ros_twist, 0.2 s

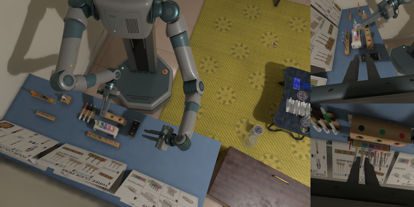R 560 -120 115, 90 -18 -40, 19 98 0, 13. L 666 163 175, -21 -79 -57, -97 26 0, 20. Base. Camera 957 302 1552, -33 -7 -94, -11 99 -4

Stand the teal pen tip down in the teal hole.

right_twist: {linear: {x: -0.002, y: -0.001, z: 0.002}, angular: {x: 0.00, y: 0.00, z: 0.00}}
right_gripper: {position: 0.013}
left_twist: {linear: {x: 0.000, y: 0.000, z: 0.000}, angular: {x: 0.00, y: 0.00, z: 0.00}}
left_gripper: {position: 0.020}
cmd_vel: {linear: {x: 0.000, y: 0.000}, angular: {z: 0.00}}
